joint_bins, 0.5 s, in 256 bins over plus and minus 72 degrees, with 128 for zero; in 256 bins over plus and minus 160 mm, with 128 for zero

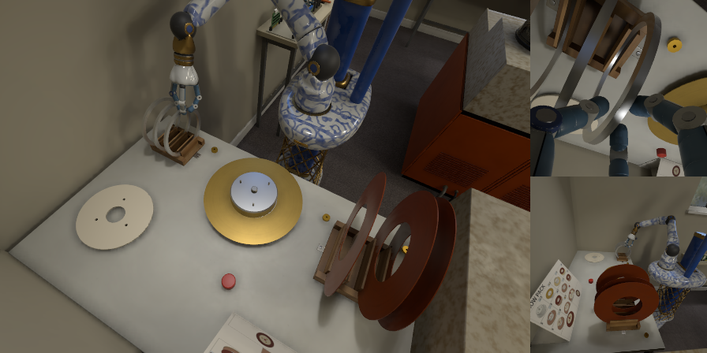R joints -72 -52 -106 105 -42 51 -112, 385 -362 201, 34 8 -94, -2 100 8, 22, tips 0 -19 147, 17 9 147, -16 10 146. Torso joints 579. Base. Camera 887 161 810, -53 -20 -82, -46 88 8

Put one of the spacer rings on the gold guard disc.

128 128 128 128 128 128 128 40 128 128 128 128 128 128 128 128 128 128 128 128 128
